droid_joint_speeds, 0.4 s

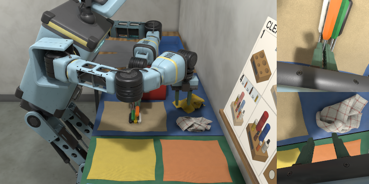R joints 117 28 -86 83 -93 94 136, 576 -146 134, 1 -2 -100, 98 18 1, 41. L joints 120 3 -103 107 -92 76 21, 359 -56 56, -1 0 -100, -99 -13 2, 5. Torso joints 384. Base. Camera 529 -1213 769, -12 87 -48, 99 14 0

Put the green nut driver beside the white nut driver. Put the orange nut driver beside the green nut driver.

[0.00, 0.00, 0.00, 0.00, 0.00, 0.00, 0.04, 0.63, -0.01, 0.00, -0.01, 0.00, -0.01, -0.01, 0.00, 1.00, 0.000, 0.000, 0.000, 0.000]
